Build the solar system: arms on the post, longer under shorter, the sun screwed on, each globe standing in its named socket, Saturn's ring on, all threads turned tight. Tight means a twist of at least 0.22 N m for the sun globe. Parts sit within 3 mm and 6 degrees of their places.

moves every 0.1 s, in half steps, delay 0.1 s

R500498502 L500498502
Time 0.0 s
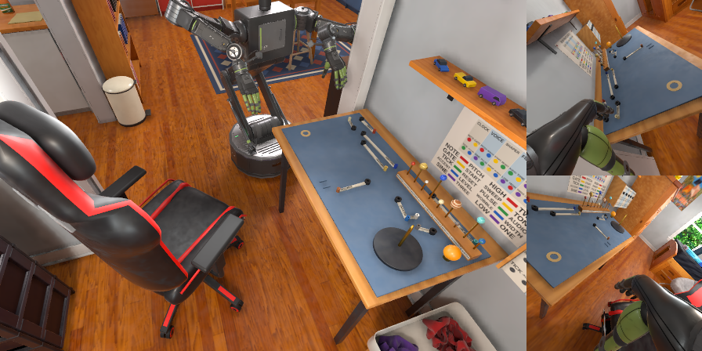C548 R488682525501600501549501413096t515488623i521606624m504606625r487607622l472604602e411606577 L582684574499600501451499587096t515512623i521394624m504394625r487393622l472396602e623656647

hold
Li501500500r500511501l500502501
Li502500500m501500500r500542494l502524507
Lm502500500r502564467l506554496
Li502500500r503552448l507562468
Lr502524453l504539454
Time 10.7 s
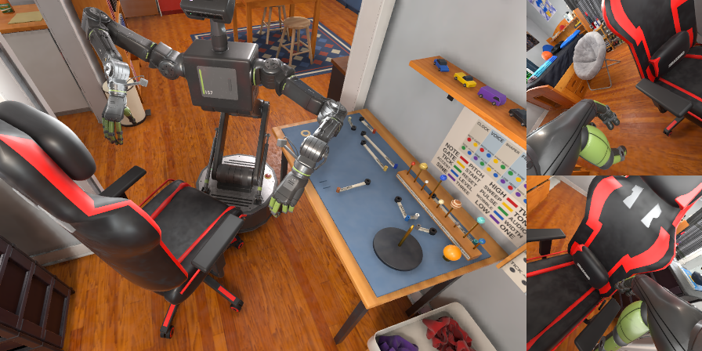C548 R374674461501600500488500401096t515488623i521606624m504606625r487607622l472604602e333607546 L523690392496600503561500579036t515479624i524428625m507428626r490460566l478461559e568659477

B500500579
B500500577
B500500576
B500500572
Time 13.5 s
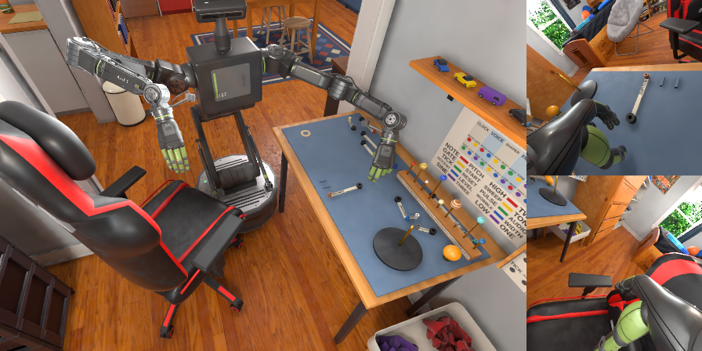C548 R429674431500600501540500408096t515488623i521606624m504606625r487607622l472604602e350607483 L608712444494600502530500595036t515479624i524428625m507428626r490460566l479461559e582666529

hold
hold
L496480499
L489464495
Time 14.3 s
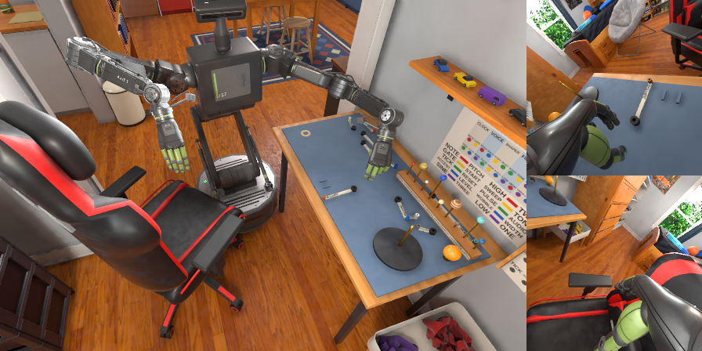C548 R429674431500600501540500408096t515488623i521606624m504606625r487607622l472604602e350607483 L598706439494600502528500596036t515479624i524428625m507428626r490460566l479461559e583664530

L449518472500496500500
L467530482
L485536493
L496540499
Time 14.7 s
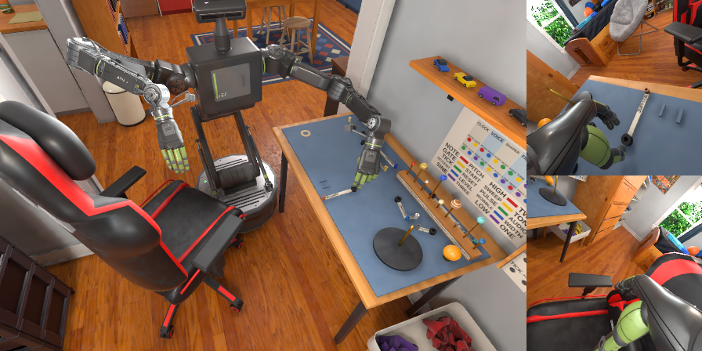C548 R429674431500600501540500408096t515488623i521606624m504606625r487607622l472604602e350607483 L590713435494600502526499597036t515479624i524428625m507428626r490460566l479461559e582668528

L502524502
L500506502
hold
hold
L500498502
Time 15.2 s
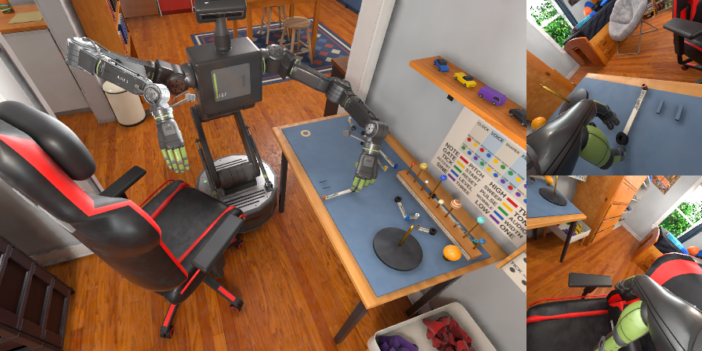C548 R429674431500600501540500408096t515488623i521606624m504606625r487607622l472604602e350607483 L590716435493600502526500597036t515479624i524428625m507428626r490460566l479461559e581669528

L500502502
L500506502
L500508502
L500506502
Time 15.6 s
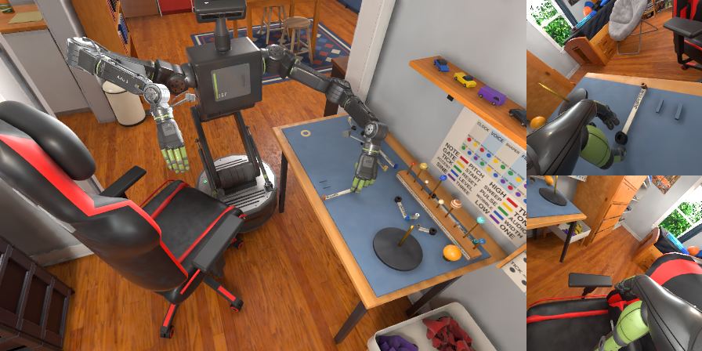C548 R429674431500600501540500408096t515488623i521606624m504606625r487607622l472604602e350607483 L590718435493600502526500597036t515479624i524428625m507428626r490460566l479461559e581670528

L500506502
L500508502
L498508502
L498508502
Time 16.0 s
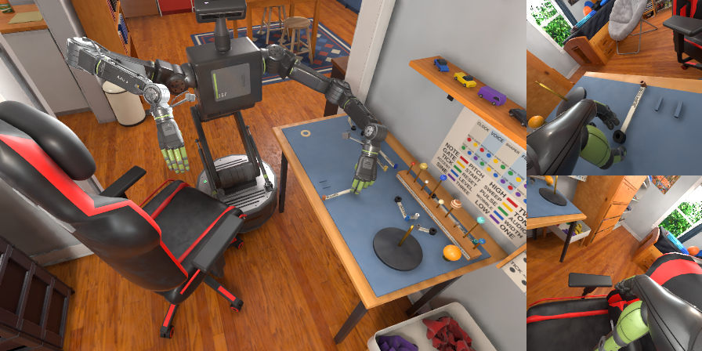C548 R429674431500600501540500408096t515488623i521606624m504606625r487607622l472604602e350607483 L590720435493600502526500597036t515479624i524428625m507428626r490460566l479461559e581671528

L500508502
L500508502
L500508500
L500508500
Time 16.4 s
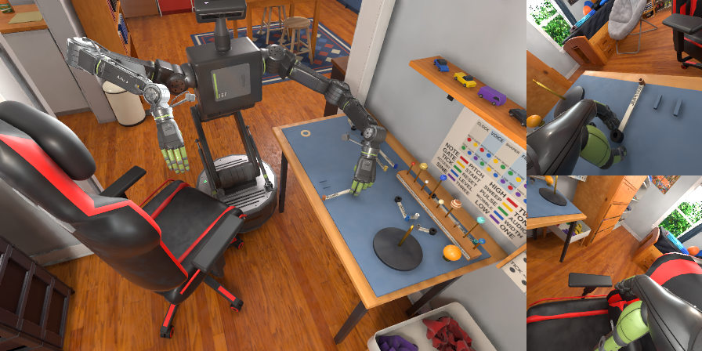C548 R429674431500600501540500408096t515488623i521606624m504606625r487607622l472604602e350607483 L590722435493600502526500597036t515479624i524428625m507429625r490460566l479461559e580672528

L501496504
L501496504
Lm500499500
hold
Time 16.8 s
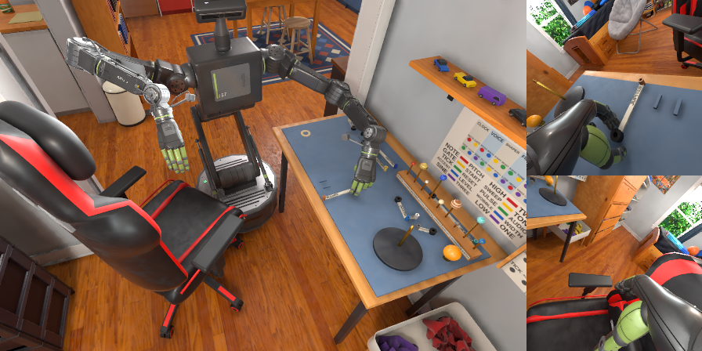C548 R429674431500600501540500408096t515488623i521606624m504606625r487607622l472604602e350607483 L590721435493600502526500597037t515479624i524428625m507428625r490460566l479461559e580672528

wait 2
L500496500500498500500t500497500i500501500m500501500
L500492500498498502500t501490498i500504499m500504499r500499498l500500499
Lt501483496i499508498m499508497r500500497l501500497
L502496502500500500500t502477493i499512497m499512496r500500497
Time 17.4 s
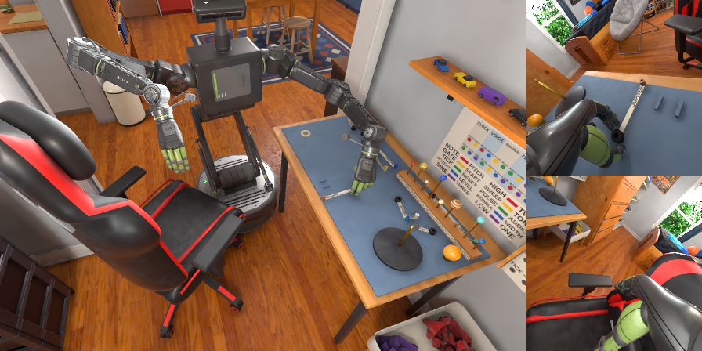C548 R429674431500600501540500408096t515488623i521606624m504606625r487607622l472604602e350607483 L590721435493600501525501597024t516470623i523432624m506431624r490460564l478461558e581671529

L500498502t499501501i500502501m500503501r500500502l500500501
Li500498501m500499501
Lt500496499i500501500m500503499r500499500l500499500
L500496502t501488496i499504499m500505498r500500497l501499497
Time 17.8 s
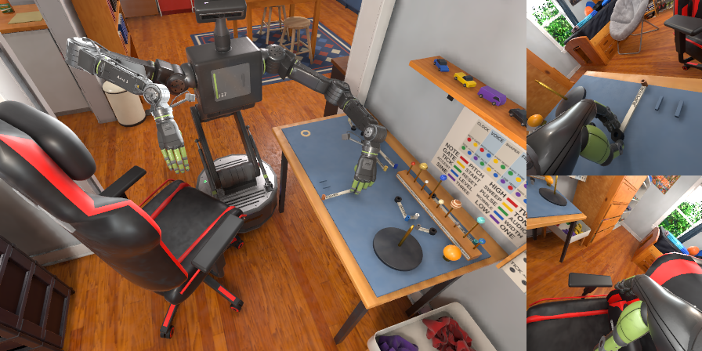C548 R429674431500600501540500408096t515488623i521606624m504606625r487607622l472604602e350607483 L590721435493600501525500597021t515469623i523434625m506433624r490460565l478461559e580671529

L500472502t501486496m500506498r500500497
L500444502i499505499r500500497
L499434506t500491498i500506499m500508498r500500497l500500498
L498434516500502500500l500500498
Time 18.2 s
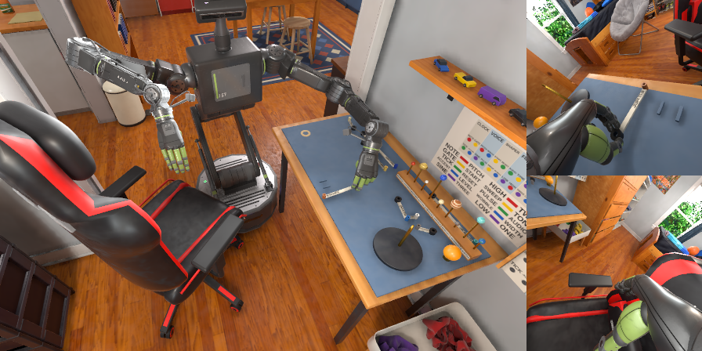C548 R429674431500600501540500408096t515488623i521606624m504606625r487607622l472604602e350607483 L590711435493600501525500597017t516466623i523435625m506434624r490459561l479460555e582668529

L496442538500508500500t500490497r500500497l500500498
L493448560500512500500t500488497i499506499m500508498l500499498
L490462580500514500500t501486496m500509498r500499497l500499498
L490474592500514500500t501484495i499507498m500510497l500499498
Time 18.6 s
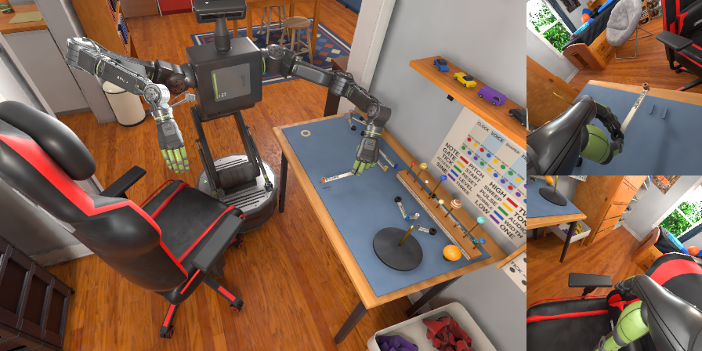C548 R429674431500600501540500408096t515488623i521606624m504606625r487607622l472604602e350607483 L589701447494600502532500595016t516467623i523436625m506435625r490459558l479459553e586665540

L490486598500514502500t501482493i499508497m499511495e518482592
L488494598502516502500t501481493m499512495r499499499l500499499
L488504598502516500500t501481493m499515494
L488512598502516500500r499499499
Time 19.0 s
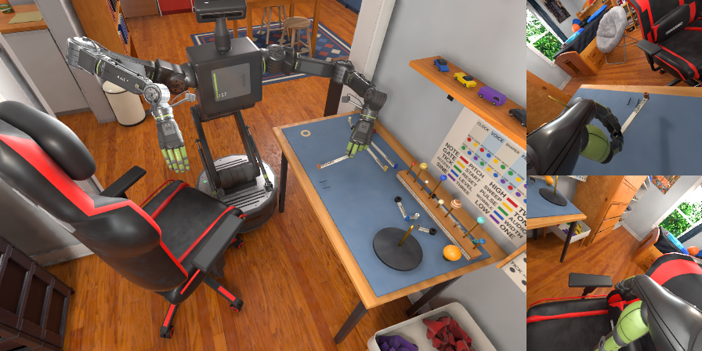C548 R429674431500600501540500408096t515488623i521606624m504606625r487607622l472604602e350607483 L587699469494600503543500590013t516465623i523440624m505434625r490458556l478458551e589661561

L489524594500514502500
L489536586500514502500
L494546564502512500500t499485495i500503500m501514494r500499500
L496552538502510500500t498488496i500501500m501513495
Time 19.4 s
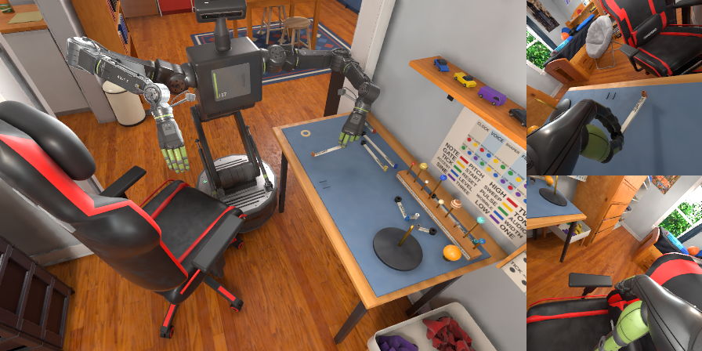C548 R429674431501600501540500408096t515488623i521606624m504606625r487607622l472604602e350607483 L585707487494600503552500586012t517464623i523440624m505434625r490458556l478458551e588655577

L498554518t498489496
L499548506t500493498i500501500m500508498
L500528500t501499500i500501500m500501500
L500508498t501499500i500502500m500499501
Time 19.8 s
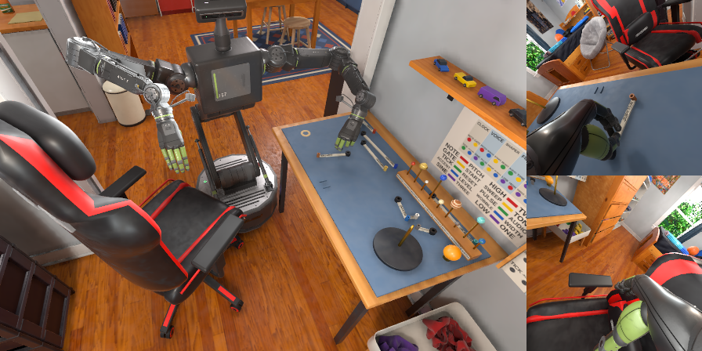C548 R429674431500600501540500408096t515488623i521606624m504606625r487607622l472604602e350607483 L585717489494600504554500584000t516455620i523442624m506444623r490457556l478458551e588657578

Lt499507504i501500502m500500503r500503510l501503509
Lt499506504i501500502
Lt499504503i500502501m500502502
Lt500498501i500505500m500505500
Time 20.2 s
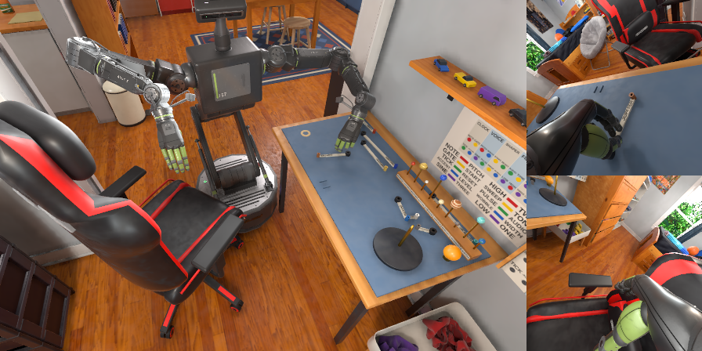C548 R429674431500600501540500408096t515488623i521606624m504606625r487607622l472604602e350607483 L585717489494600504554500584003t515461624i524442626m506444626r490460565l479461559e588657578

L500492500500498500500t500510500i500493500m500491500
L502474500502494502500t500518500i500485500m500483500
L507456504502488502500m500482500
L519448508503478505500i500490500m500490500
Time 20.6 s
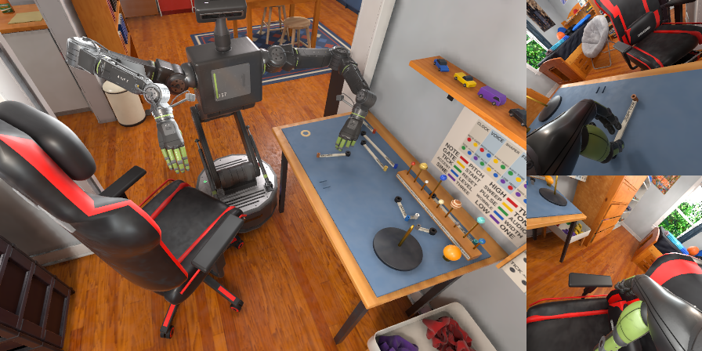C548 R429674431500600501540500408096t515488623i521606624m504606625r487607622l472604602e350607483 L586712490493600504550500587029t515475624i524432626m506431626r490460566l479461560e587655579

L529448515504472509500
L537450517502470509500
L539454517502470509500
L543460520502468509500
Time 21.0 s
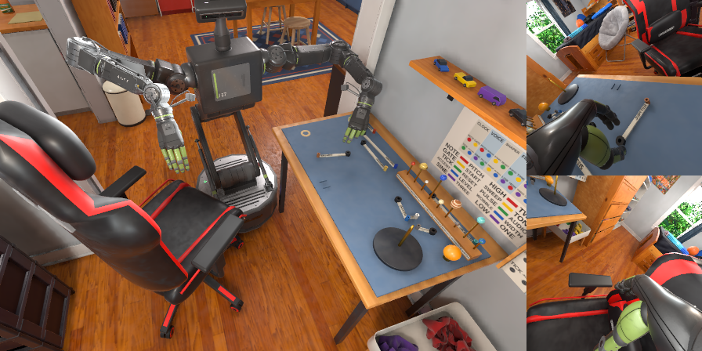C548 R429674431500600501540500408096t515488623i521606624m504606625r487607622l472604602e350607483 L593701493486599504529500596036t515478624i524428626m506428626r490460566l479461560e586650584

L543462520502470509500
L545464520502470509500
L543468520502472509500
L535476518500476508500
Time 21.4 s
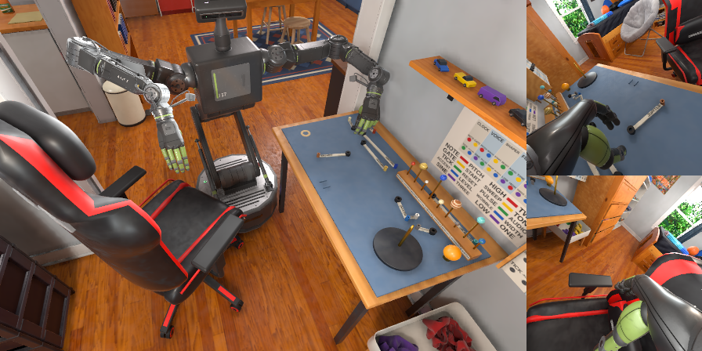C548 R429674431500600501540500408096t515488623i521606624m504606625r487607622l472604602e350607483 L603693497478598501506500600036t515478624i524428626m506428626r490460566l479461560e585646588

L524484512499482506500
L511492505
L504496501
hold
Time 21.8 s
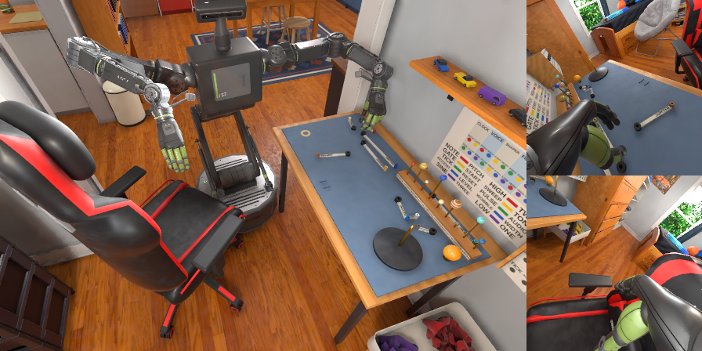C548 R429674431500600501540500408096t515488623i521606624m504606625r487607622l472604602e350607483 L607691499475597499498501600036t515478624i524428626m506428626r490460566l479461560e584645589

hold
hold
hold
L497498497
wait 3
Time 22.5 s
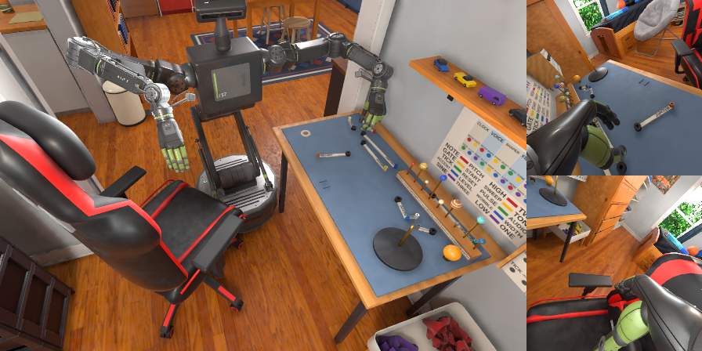C548 R429674431500600501540500408096t515488623i521606624m504606625r487607622l472604602e350607483 L606691499476597499498501600036t515478624i524428626m506428626r490460566l479461560e585645589

B500500496
B500500487
B501500474
B501499462
L498500498 B501499452
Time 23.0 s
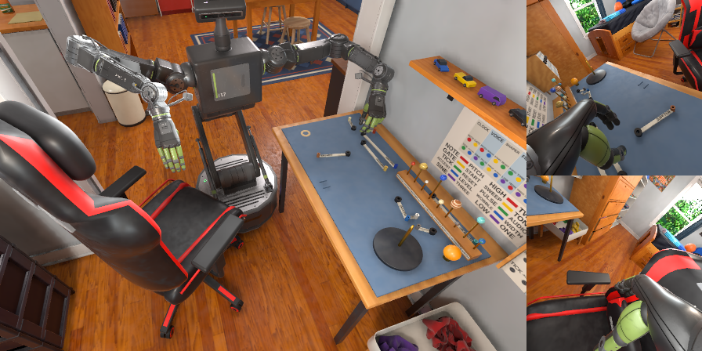C548 R423674433500600500535500406096t515488623i521606624m504606625r487607622l472604602e346607491 L603691490475597500504501600036t515478624i524428626m506428626r490460566l479461560e587645579

B501499443
B501499436
B501499430
B502499426
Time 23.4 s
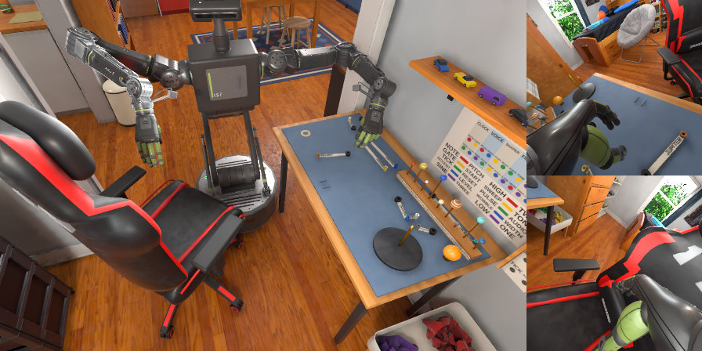C548 R402674440500600500517500401096t515488623i521606624m504606625r487607622l472604602e337607513 L590691464476597505522501598036t515478624i524428626m506428626r490460566l479461560e591645553

B502498424
B501498424
B501499427
B501499431
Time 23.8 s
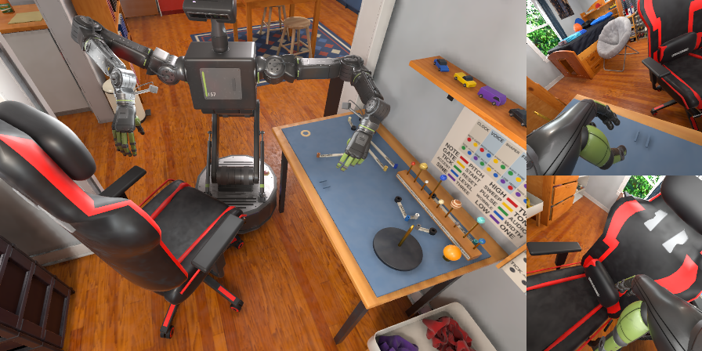C548 R379674455501600500494500400096t515488623i521606624m504606625r487607622l472604602e332607541 L567691434478597510544500590036t515478624i524428626m506428626r490460566l479461560e588645521

B501499439
B501499447
B501499456
B501500466
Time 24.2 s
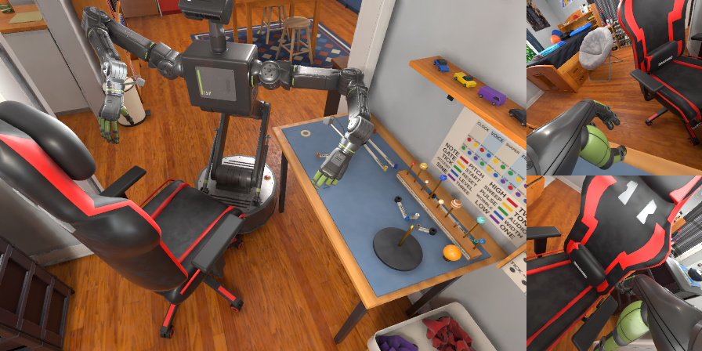C548 R363674470501600500476500403096t515488623i521606624m504606625r487607622l472604602e333607561 L545691416480597514559500580036t515478624i524428626m506428626r490460566l479461560e582645499

B501500478
B500500490
hold
hold
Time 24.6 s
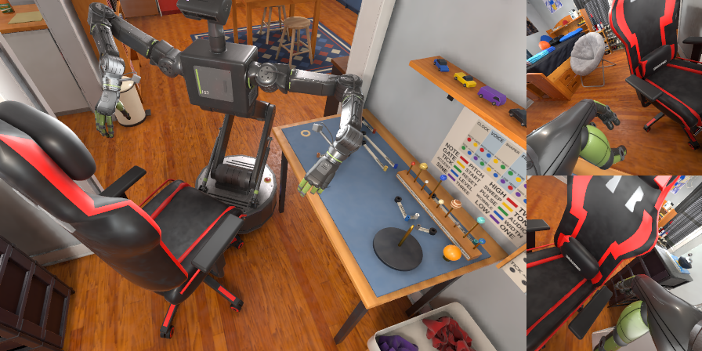C548 R359674475501600500470500404096t515488623i521606624m504606625r487607622l472604602e333607566 L537691411481597515564500577036t515478624i524428626m506428626r490460566l479461560e580645493

hold
hold
L518488494502488502500
L539478490505476505500
